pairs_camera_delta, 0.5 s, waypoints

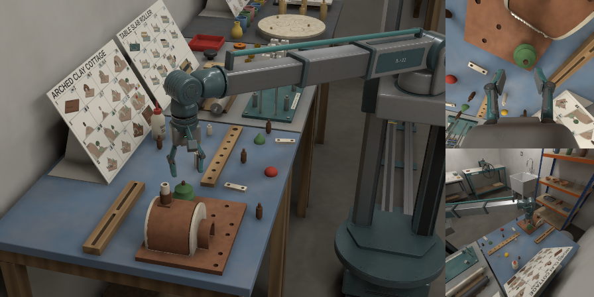R -92 52 1527, 1 86 51, -96 15 -24, 56. Base. Camera 942, 0 -86 -51

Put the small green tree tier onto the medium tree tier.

position x=+104 y=-88 z=+145 rotation rx=+0.0 ry=-8.3 rz=-4.5
